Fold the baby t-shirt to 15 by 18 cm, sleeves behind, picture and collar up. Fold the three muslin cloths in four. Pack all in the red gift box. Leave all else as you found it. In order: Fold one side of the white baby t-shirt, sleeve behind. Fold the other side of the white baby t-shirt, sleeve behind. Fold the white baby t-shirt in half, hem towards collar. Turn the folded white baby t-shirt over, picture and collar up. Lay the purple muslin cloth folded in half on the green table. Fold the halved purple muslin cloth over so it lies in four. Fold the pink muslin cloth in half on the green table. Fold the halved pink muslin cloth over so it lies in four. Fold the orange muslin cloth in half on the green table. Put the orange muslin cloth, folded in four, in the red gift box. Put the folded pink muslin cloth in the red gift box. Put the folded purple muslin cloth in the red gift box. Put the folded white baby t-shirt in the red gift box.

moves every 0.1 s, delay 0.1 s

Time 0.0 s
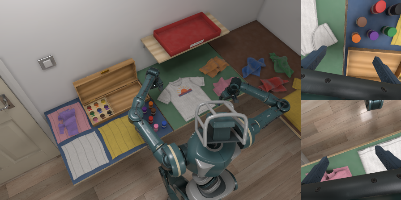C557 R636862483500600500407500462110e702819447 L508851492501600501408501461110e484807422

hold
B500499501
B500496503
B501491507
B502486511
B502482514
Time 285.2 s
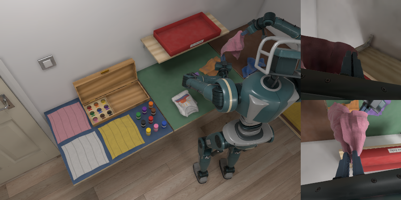C557 R653779563467587538425500434009e740759524 L636834569509490599400500509002e566813490

L499500493
L498501490
L497501488
L496501487
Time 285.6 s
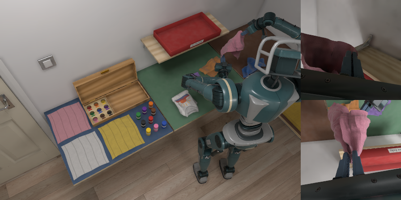C557 R653779563467587538425500434009e740759524 L635834566509490599400500509002e565814488

L496502487
L497501487e495499497
L497501487
L497501490
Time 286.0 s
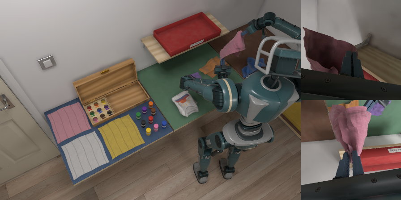C557 R653779563467587538425500434009e740759524 L634835560509490599400500509002e562814486

L498501493
hold
hold
hold
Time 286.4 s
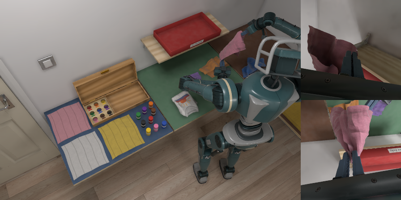C557 R653779563467587538425500434009e740759524 L633835558509490599400500509002e560815485

R500499500
hold
hold
hold
hold
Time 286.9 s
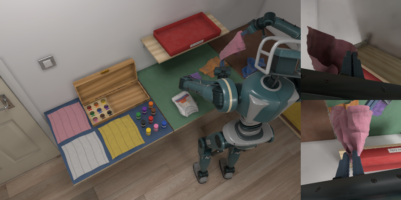C557 R653779563468587538425500434009e740759524 L633835558509490599400500509002e561815485

hold
hold
hold
R501501500 L499497498496500500500
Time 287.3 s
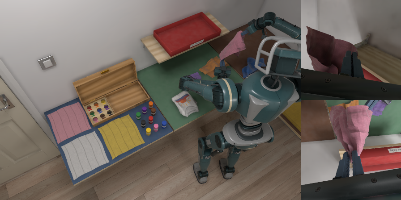C557 R653779563467587538425500434009e740759524 L633835558509490599400500509002e561815485

R503501500 L497494497492500500500
R505502500 L495489495488500500500
R505503500 L495487494485500501500
R506504500 L495486493484501501500e486481503
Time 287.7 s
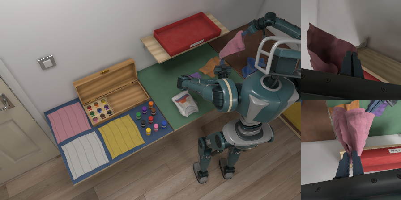C557 R655780563467587538424500434009e741760523 L632832556509503600400501509002e557812485

R506504500 L495486494485501501500e487479505
R506505500 L494485494485501501500
R505505499 L495486494484501501500
R505505499 L495486494484501502500
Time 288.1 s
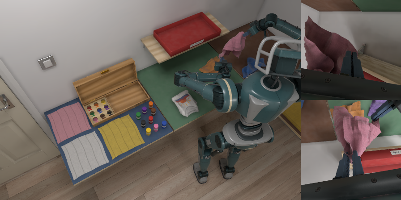C557 R657782563467587538425500434009e743761523 L629826554510526596401501510002e551804486

R506506499 L495485494485501503500
R506506498 L495485494486502503500
R506507498 L495485494485502503500e494474506
R505508497 L495485494485503503500e494472505
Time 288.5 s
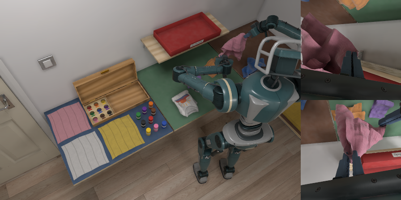C557 R660784563467587538424500434009e746762521 L627819551511547588401500513002e548795488

R506509497 L495484494484504502500
R507509497 L494484494484505502500
R507510496501499501500 L494483494484505502500
R506511496 L495483494484506503500
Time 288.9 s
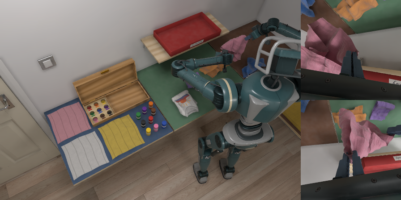C557 R662788561467587538425500434009e749764520 L625812548514565574402499519002e545783490

R506512496 L496483494484507503500
R506512496 L496484495485508503500
R506511496501500501500 L496484495486509503500
R506510496 L497485496488509503500
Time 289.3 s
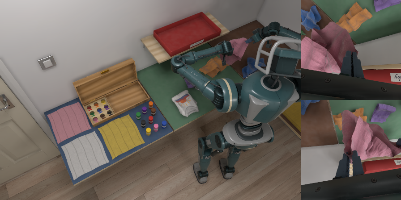C557 R665793560466586538425500434009e753767518 L623805546517581556404500529002e544774490

R505510495501500501500 L498486497490509504500
R504509496 L499486498491510504500
R504508497 L500487499492511505500
R503508496501500501500 L500488500493511505500
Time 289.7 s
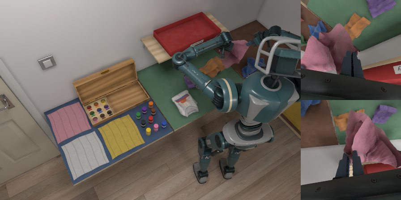C557 R667797558465585540425500434009e756770515 L622798545519589541410500543002e546769491

R503508496 L500488501494511505500e508488506
R503507497501500501500 L500487501494512505500e509485506
R503507497 L500488500494512506500e510489507
R503507497501500501500 L500489500494512505500e512491508
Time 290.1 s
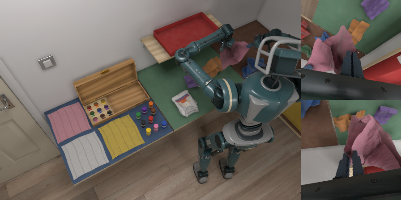C557 R668800557464584541425500434009e759772513 L622793545518594529419498558002e549763494

R503507496501499501500 L500489500494512505500
R503507496501499501500 L499489500494513505500
R503507497501499501500 L500489500494513505500
R503507497501500501500 L500490501495513505500
